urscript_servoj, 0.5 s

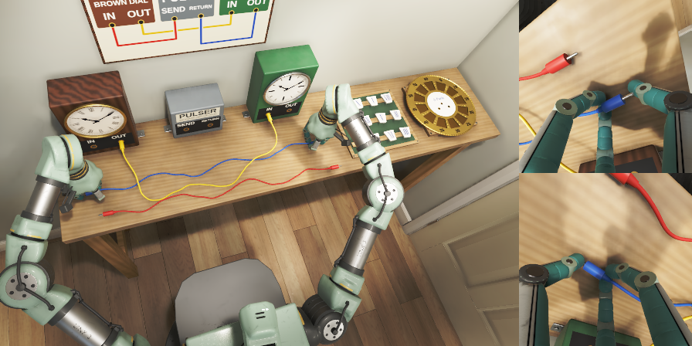R joints 126 41 -117 60 -110 127 60, 554 -385 17, 0 3 -100, 0 100 3, 20, tips 0 -39 148, 7 4 147, -6 4 147. L joints 120 38 -100 70 -117 132 75, 548 294 16, 0 -4 -100, -1 100 -4, 22, tips 0 40 147, 7 -4 147, -7 -5 147. Torso joints 56. Base. Camera 87 99 995, 37 -26 -89, -30 -94 14
servoj([2.2070, 0.7159, -2.0361, 1.0438, -1.9130, 2.2195, 1.0483]) # right
rq_move(218) # right
set_thumb([0.000, -0.039, 0.148]) # right
set_index([0.007, 0.004, 0.147]) # right
set_middle([-0.006, 0.004, 0.147]) # right
servoj([2.0963, 0.6700, -1.7504, 1.2257, -2.0485, 2.3054, 1.3133]) # left
rq_move(215) # left
set_thumb([0.000, 0.040, 0.147]) # left
set_index([0.007, -0.004, 0.147]) # left
set_middle([-0.007, -0.005, 0.147]) # left
set_torso([0.056])
set_base([0.000, 0.000, 0.0000])

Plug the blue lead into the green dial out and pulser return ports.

servoj([2.2427, 0.6608, -2.1015, 1.1509, -2.0199, 2.2119, 1.1371]) # right
set_thumb([0.000, -0.040, 0.146]) # right
set_index([0.006, 0.003, 0.147]) # right
set_middle([-0.007, 0.004, 0.146]) # right
servoj([2.1530, 0.5878, -1.8648, 1.2728, -2.1447, 2.3470, 1.3326]) # left
rq_move(222) # left
set_thumb([0.000, 0.037, 0.146]) # left
set_index([0.005, -0.004, 0.147]) # left
set_middle([-0.006, -0.004, 0.147]) # left
set_base([0.000, 0.000, 0.0001])
